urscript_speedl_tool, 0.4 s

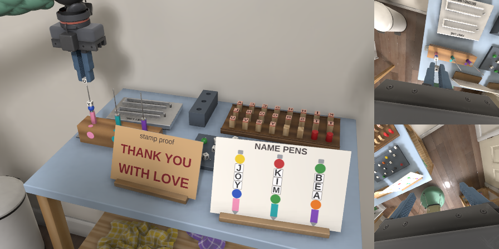R 355 225 443, 0 100 0, 85 0 -52, 110. L -250 374 812, 0 100 0, 95 -1 -32, 11. Camera 553, -2 54 84, 100 3 0

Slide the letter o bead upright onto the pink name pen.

speedl(in_tool([0.000, 0.000, 0.000, 0.00, 0.00, 0.00]), a=5) # right
rq_move(0) # right
speedl(in_tool([-0.002, -0.002, 0.069, 0.00, 0.00, 0.00]), a=5) # left
rq_move(255) # left
